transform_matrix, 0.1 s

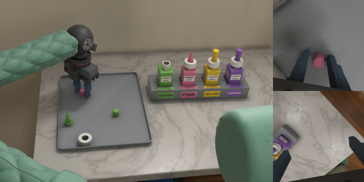R 760 -235 282, 0 0 -100, -34 -94 0, 110. L 680 457 20, 0 0 -100, -50 -87 0, 34. Camera -261 214 829, 77 5 -64, 10 -99 4
right matrix: 0.939 -0.343 0.000 0.760 -0.343 -0.939 -0.004 -0.235 0.001 0.004 -1.000 0.282; gripper: 0.110
left matrix: 0.868 -0.497 -0.003 0.680 -0.497 -0.868 0.000 0.457 -0.003 0.002 -1.000 0.020; gripper: 0.034

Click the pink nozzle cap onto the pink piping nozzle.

right matrix: 0.939 -0.344 0.000 0.760 -0.344 -0.939 -0.004 -0.235 0.002 0.003 -1.000 0.282
left matrix: 0.868 -0.497 0.004 0.680 -0.497 -0.868 0.001 0.457 0.003 -0.003 -1.000 0.020; gripper: 0.000
